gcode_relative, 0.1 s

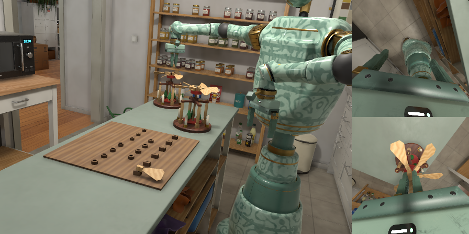R 310 -680 264, 0 1 -100, 100 -3 0, 11. L 298 163 160, -1 0 -100, 0 -100 0, 110. Base. Camera 1018 975 504, -40 -87 -30, -92 39 10

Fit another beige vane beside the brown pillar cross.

T1 G91 G1 X0.2 Y-14.3 Z-8.3 A-0.2 B0.1 C2.9 S9.2
